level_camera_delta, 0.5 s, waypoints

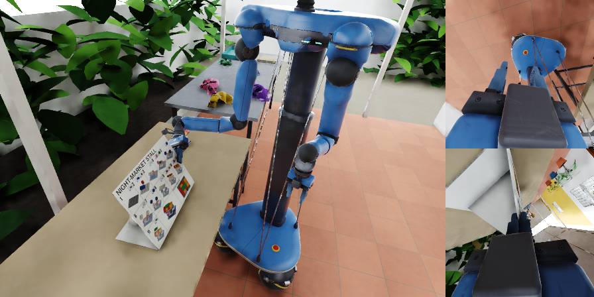R -184 760 1025, 9 50 -86, 84 -50 -21, 7. L 346 751 793, 0 100 -1, -76 1 65, 50. Base. Camera 898, 3 55 83, 100 -5 0

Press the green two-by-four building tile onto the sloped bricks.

R499501497500500500493 L499501497501500500500 B500500500
